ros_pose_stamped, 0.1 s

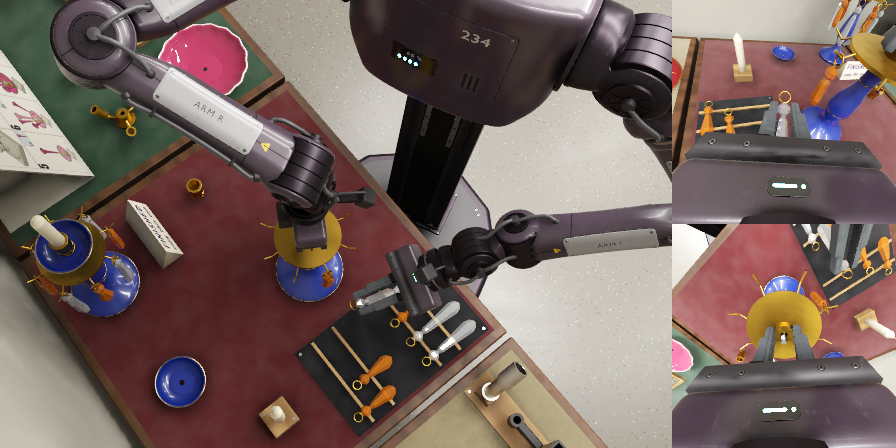R 322 -103 231, 0 -1 -100, 83 56 0, 25. L 365 24 142, 62 -63 -47, -67 -73 10, 17. Base. Camera 656 92 1387, -30 -13 -95, -44 90 2
right_pose: {position: {x: 0.3218, y: -0.1028, z: 0.2314}, orientation: {x: 0.468, y: 0.884, z: -0.002, w: 0.003}}
right_gripper: {position: 0.0255}
left_pose: {position: {x: 0.3652, y: 0.0239, z: 0.1416}, orientation: {x: 0.808, y: -0.286, z: 0.461, w: 0.228}}
left_gripper: {position: 0.0174}
base: {forward: 0.0000, left: 0.0000, turn_left: 0.000}

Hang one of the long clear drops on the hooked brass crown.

right_pose: {position: {x: 0.3216, y: -0.1029, z: 0.2320}, orientation: {x: 0.468, y: 0.884, z: 0.000, w: 0.004}}
right_gripper: {position: 0.0000}
left_pose: {position: {x: 0.3423, y: 0.0235, z: 0.1555}, orientation: {x: 0.762, y: -0.295, z: 0.512, w: 0.265}}
left_gripper: {position: 0.0004}
